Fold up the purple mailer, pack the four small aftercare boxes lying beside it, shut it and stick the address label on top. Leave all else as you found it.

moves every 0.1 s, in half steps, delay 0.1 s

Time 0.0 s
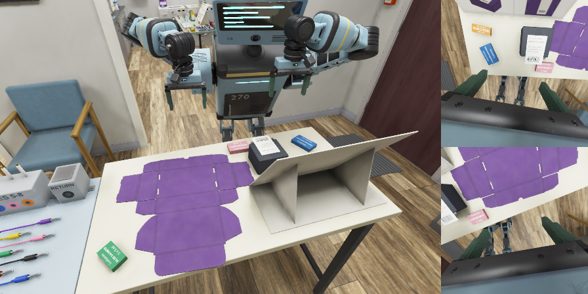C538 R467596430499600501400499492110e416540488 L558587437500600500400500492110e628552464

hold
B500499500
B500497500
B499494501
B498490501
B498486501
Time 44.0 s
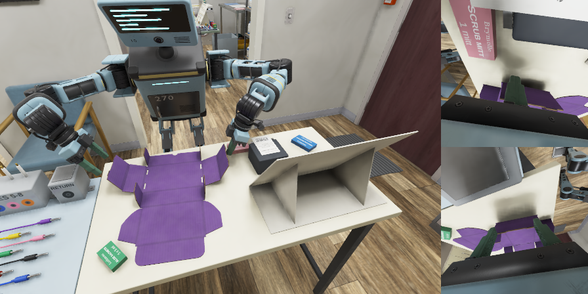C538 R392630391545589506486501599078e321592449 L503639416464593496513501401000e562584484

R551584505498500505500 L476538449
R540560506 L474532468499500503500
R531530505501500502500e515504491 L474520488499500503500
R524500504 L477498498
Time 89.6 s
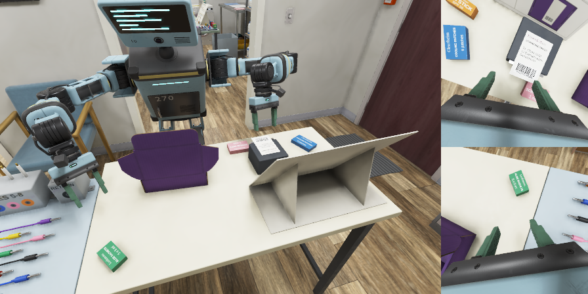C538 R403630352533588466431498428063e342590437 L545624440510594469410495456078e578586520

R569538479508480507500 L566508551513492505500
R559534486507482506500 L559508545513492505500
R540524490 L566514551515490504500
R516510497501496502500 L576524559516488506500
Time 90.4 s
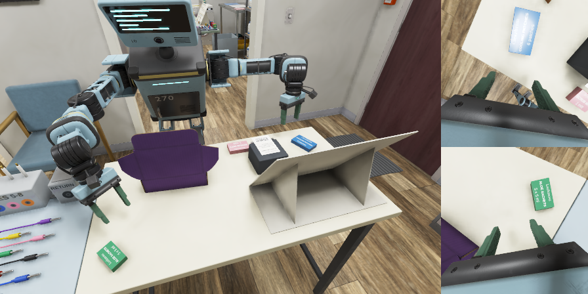C538 R418639347534591477443500418063e372593432 L575633464503600491418498443078e579595543

Re500498500 L549526539512492503500e497514517
L522512519
hold
hold
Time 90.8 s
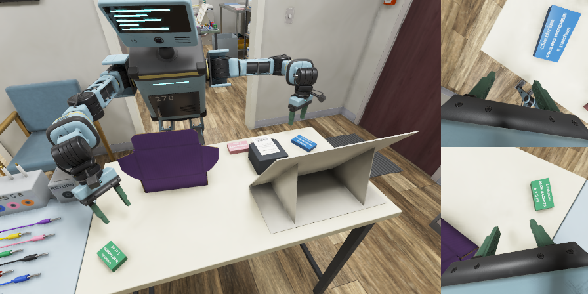C538 R418639347534591477443500418063e372593432 L586638472500600500421500438078e579598548

L499500498500500500500
hold
L500500500
B507499500
B521498500
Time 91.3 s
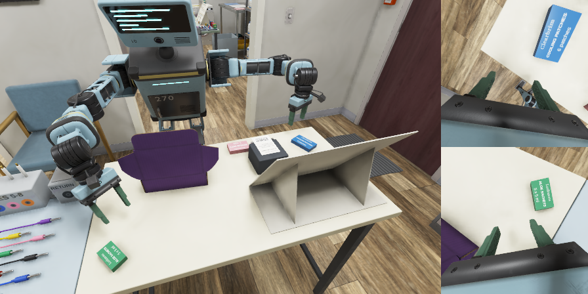C538 R418639347534591477443500418063e372593432 L586638472501600500421500438078e579598548

B537497500
B547496499
B548495499
B542496500
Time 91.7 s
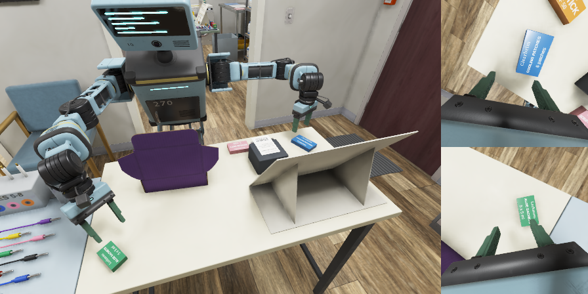C538 R419639330534591477443500418063e372593418 L587639455501600500421500438078e579598534

B527498500
B510499500
hold
hold
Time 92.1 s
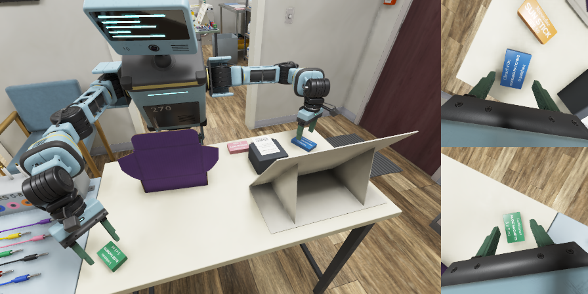C538 R420639320534591477443501418063e373593405 L588639444500600500421501438078e580598521

hold
hold
hold
hold
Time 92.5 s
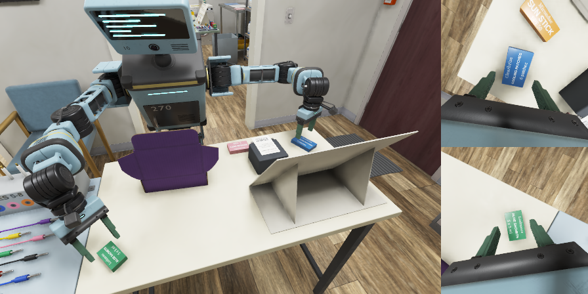C538 R420639321534591477443500418063e373593406 L587639446501600500421500438078e580598522

hold
hold
L501504497500500500497
L503520492
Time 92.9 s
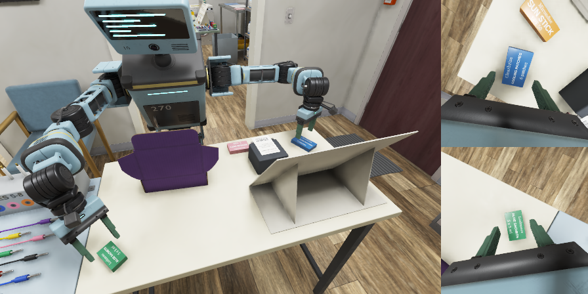C538 R420639321534591477443500418063e373593405 L587639446501600500421500438078e580598521

L505536487501500502497
L504540489
L502538495500500500497
L500532500
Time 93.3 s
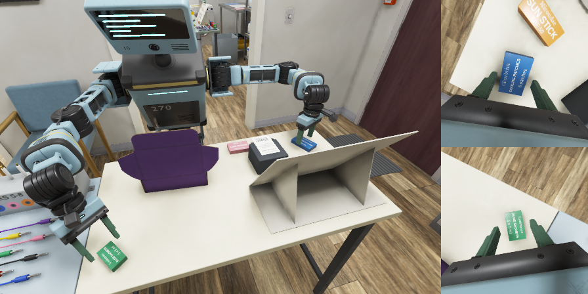C538 R420639321534591477443500418063e373593405 L588646443500600500421500438069e580598520

L500524500500500500497
L500512500
L500504500500500500497
hold
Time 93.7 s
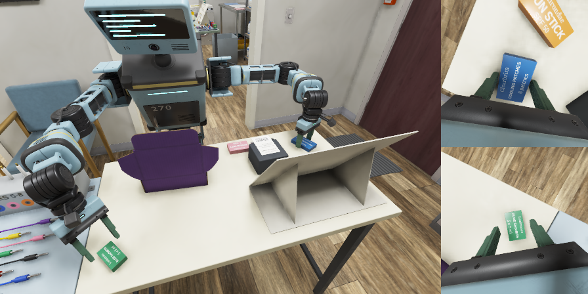C538 R420639321534591477443500418063e373593405 L588650443500600500421500438063e580598520

L500500500500500500497
hold
L500500500500500500497
hold
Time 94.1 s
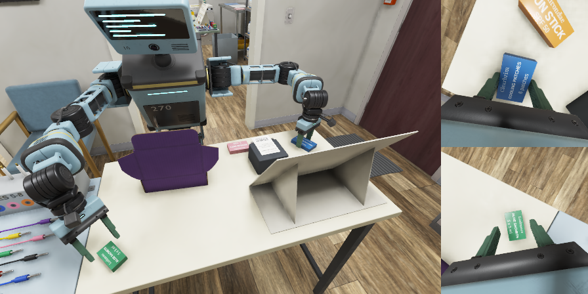C538 R420639321534591477443500418063e373593405 L588650443500600501421500438058e580598520

L500500500500500500497
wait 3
L500470500
L494444496
L463438486500504500500
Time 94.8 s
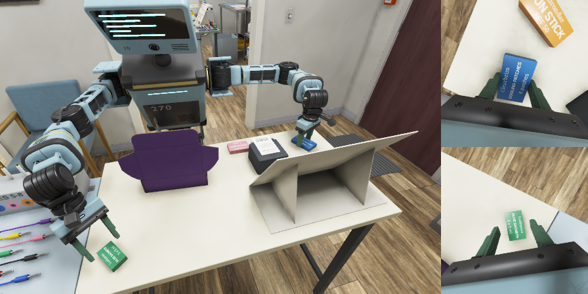C538 R420639321534591477443500418063e373593405 L588648444500600501421500438056e580598520

L428446478500508500500
L415450473500510500500
L411450471500510500500
L412452472500510500500
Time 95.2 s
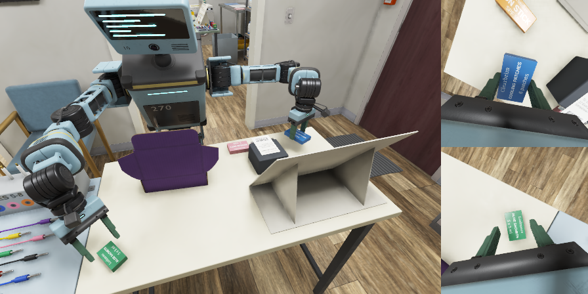C538 R420639321534591477443500418063e373593405 L578637440500600500419500441056e581595515

L412456472500510500500
L410460472498510501500e496470444
L407466471499510503500e492464440
L404476470501510502500e491462438
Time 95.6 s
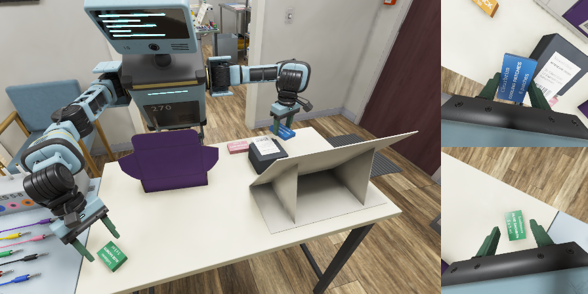C538 R420639321534591477443500418063e373593405 L556626433501600500414500449056e581590504

L404486470500508500500
L400494469500510500500
L400498469501510502500
L400500469501510502500
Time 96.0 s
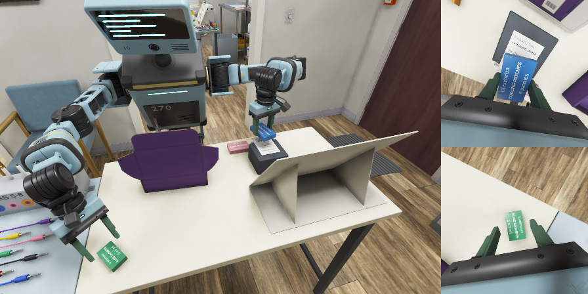C538 R420639321534591477443500418063e373593405 L534622427501600500411501455056e578582489

L402500469498510501500e464468422
L402500469498510501500e457466423
L402498469498510501500
L402500469501510502500
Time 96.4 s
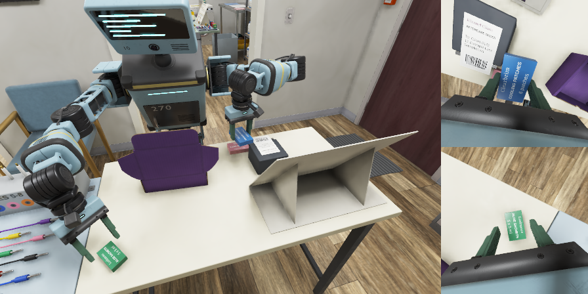C538 R420639321534591477443500418063e373593405 L515622421500600500408500461056e570575471

L402500470501510502500
L402500469500510500500e433478427
L402500469498510501500e430476435
L402504470498510501500
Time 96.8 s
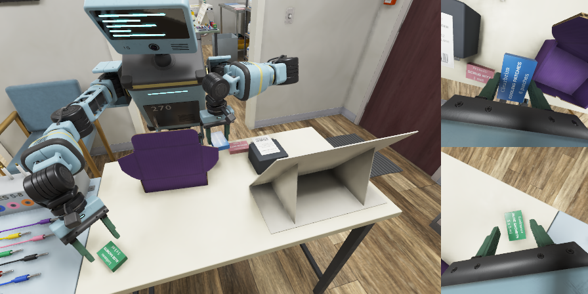C538 R420639321534591477443500418063e373593405 L493622414500600501405500468056e556571454

L402508470500508500500
L402512469500510500500
L402516470498510501500
L405518471498510501500e414502456
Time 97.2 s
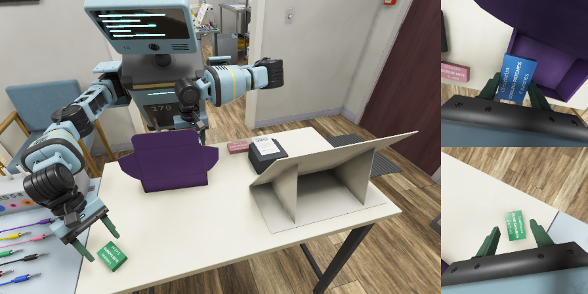C538 R420639321534591477443500418063e373593405 L469624407500600501403501476056e538570440

L404518470498510501500e409504461
L407518471500510500500e411512466
L415518473501508502500e418510474
L444512484e445504486
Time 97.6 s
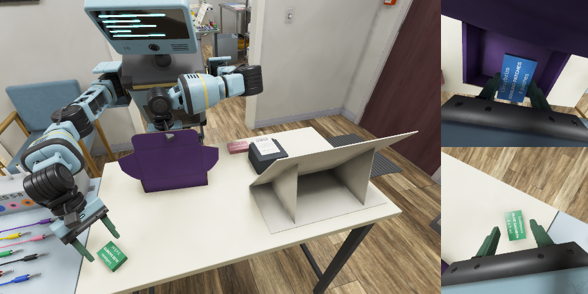C538 R419639321534591477443500418063e373593405 L448628401501600500401501483056e519571431

L480504494498502501500e480504494
hold
L502498499
hold
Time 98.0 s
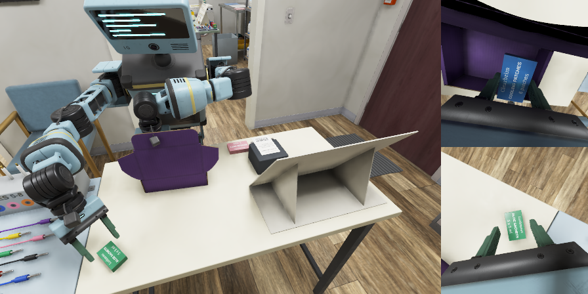C538 R420639321534591477443500418063e373593405 L440629398500600500401500486056e511572429

hold
hold
hold
R504518498500504500497 L500536500
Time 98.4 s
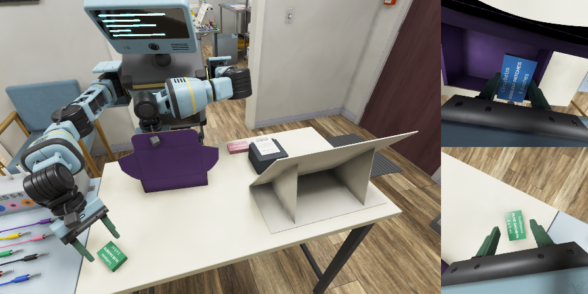C538 R420639321534591477443500418063e373593405 L440629398500600500401500486056e511572429

R505536497500506500496 L500574500
R505546497 L498590501
R501538497500502500497 L498580501
R500532500 L498554501
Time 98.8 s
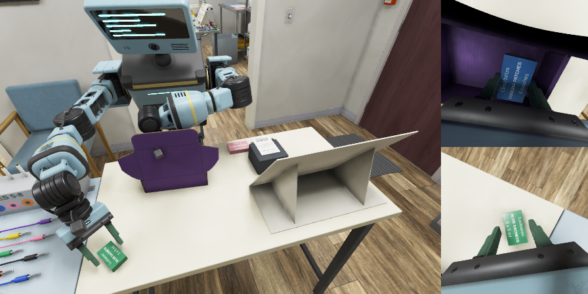C538 R420646320533591476441500420056e374596405 L440644398500600500401500486056e512579427

R500522500500500500497 L500526500
R500512500 L500510500
R500504500500500500497
hold
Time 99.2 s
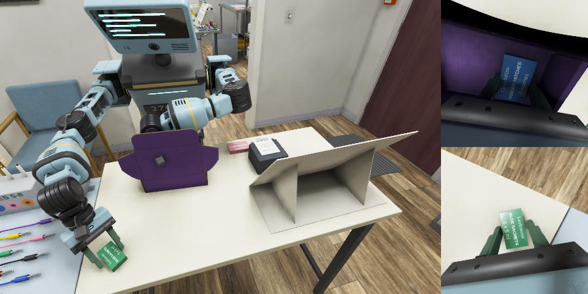C538 R420650320533591476440501420053e374599406 L440649398500600500401500486056e511583426

R500500500500500500497 L500504500500500500508
hold
R500500500500500500497 L500502500
hold
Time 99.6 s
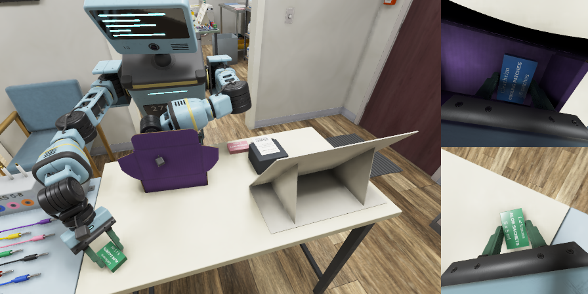C538 R420650320533591476440501420045e374599405 L440650398500600500401500486064e511583426

R500500500500500500497
hold
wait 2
R500470500 L500462500
R499444503 L500428500e502458508
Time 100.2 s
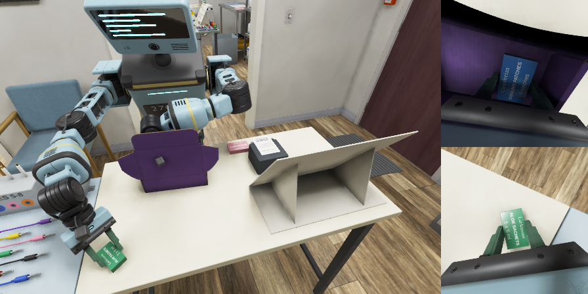C538 R420650320533591476440501420044e374599405 L440650398500600500401500486064e511583426

R494448520 L500428500e502456510
R490472540 L500448500
R487482548 L499456498
R486480551e425486510 L504460503500498500511
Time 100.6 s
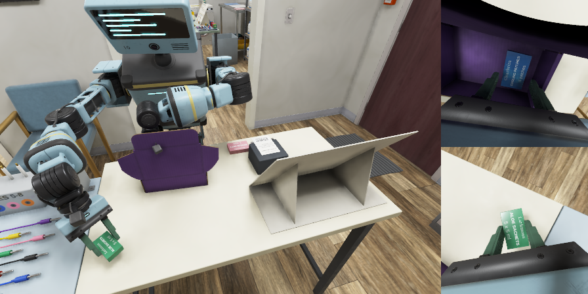C538 R419641325533591476440500420044e365595406 L440636398500600500401500486064e511576428

R483474568e414480520 L524474513500486500500
R480468584 L545492525500472500500
R478464594 L555498532500466500500
R477464597 L555500532500464500500
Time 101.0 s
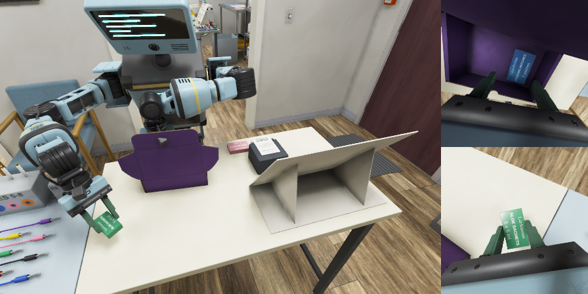C538 R416637337533591475440500420044e346591410 L443631400500600500402500478075e517572430

R476462595503510501500e427474538 L556502531500464500500
R475462593503522501500 L556502531502464499500
R476462595502528499500 L557500533502464499500e556488529
R473464594502528499500 L557500533500464500500e555486534
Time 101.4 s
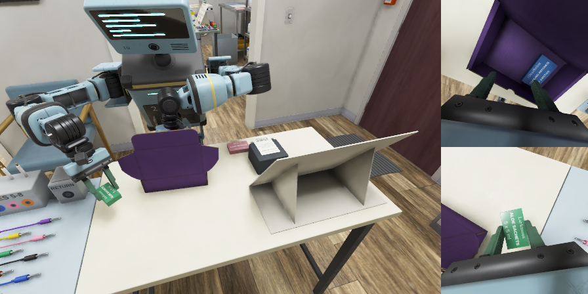C538 R411628357531591474436500424044e330587418 L456631407500600499412499453075e530570435

R476464595502528499500 L556500531500466500500
R482466594501528502500 L556500531502466499500
R506478590501528502500 L556500531502464499500
R537490580503530501500e525470486 L556500531500464500500
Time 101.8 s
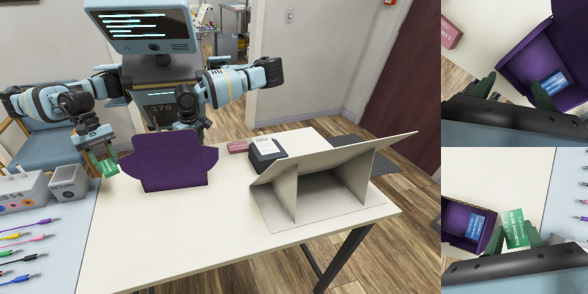C538 R405620378525591467421500439044e320583426 L468631414500600500428500431075e542568442

R568510557503530501500e559470461 L556500531500464500500
R587526530500528500500e587482446 L556500531500466500500
R594534518502528499500e606488444 L556502531502466499500
R597536514502530499500e613488449 L556504531502464499500
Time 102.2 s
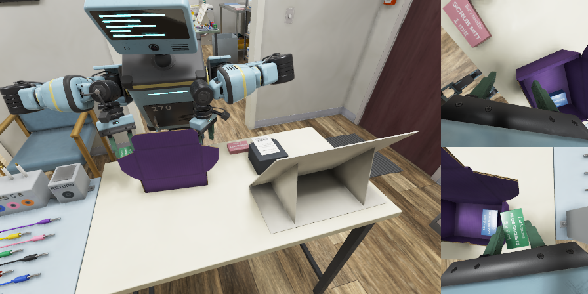C538 R418621393516591462408500461044e332577419 L482631422500600499452499412075e553568452

R596536513502530499500e619496458 L557506533500464500500
R592534512500528500500 L557508533500464500500
R560522510500516500500 L555512532502464499500e541512554
R520506504500506500500 L552514531500466500500e537514556
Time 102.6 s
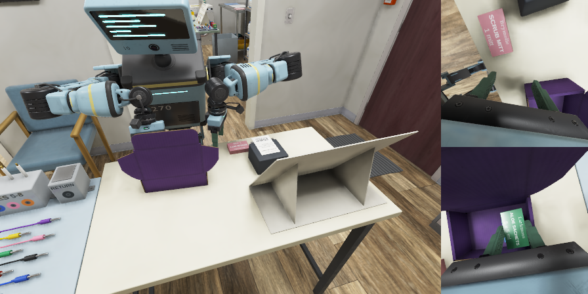C538 R438629396507592460402500482044e358576409 L495632429499600500478500402075e564571464

L549518530500466500500e534522555
L551522529502464499500e534528555
L553524528500466500500e531530558
L550524527500468500500
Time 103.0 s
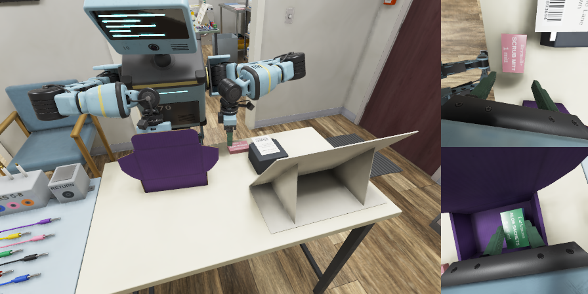C538 R441630397506591460401500485044e361576409 L506636436499600500505500400075e572575476

R500500500 L533514518499478498500
L512506508
L503502501502498499500
L500500500
